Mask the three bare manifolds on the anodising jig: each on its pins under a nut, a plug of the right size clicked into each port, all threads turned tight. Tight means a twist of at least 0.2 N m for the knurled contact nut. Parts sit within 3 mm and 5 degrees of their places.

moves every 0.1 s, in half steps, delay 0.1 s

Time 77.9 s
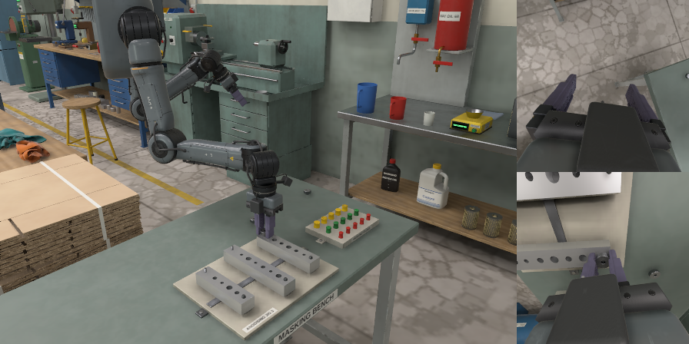C524 R501665519500600500413500550024e428610564 L481613711555582515527500404094e378612687

R498500500500494500500
hold
R498500500500498500500
R498500500500508500500
R498500500500520500500
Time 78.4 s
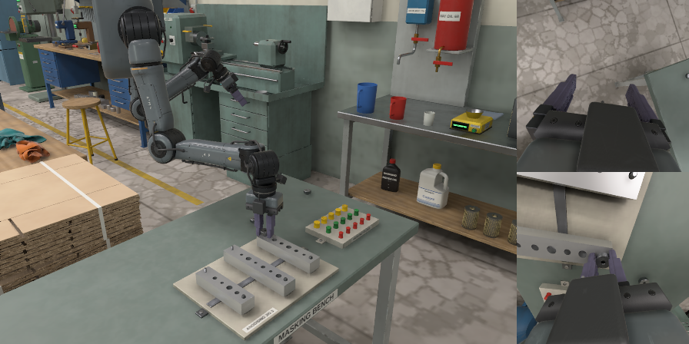C524 R501665519500600500409500542024e428610564 L481613711555582515527500404094e378612687

R498500500500520500500
hold
hold
R498500500500504500512
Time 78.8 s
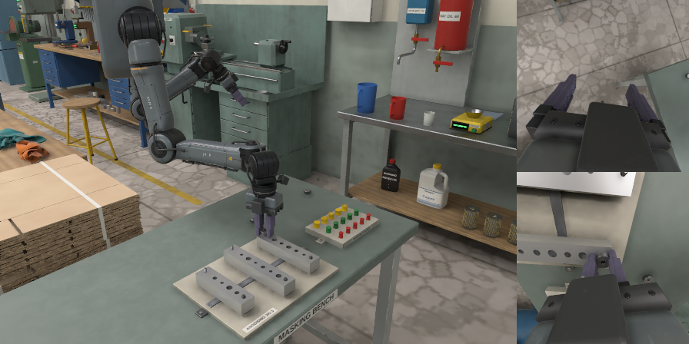C524 R501665519500600500413500550024e428610564 L481613711555582515527500404094e378612687

hold
hold
hold
R500500500
hold
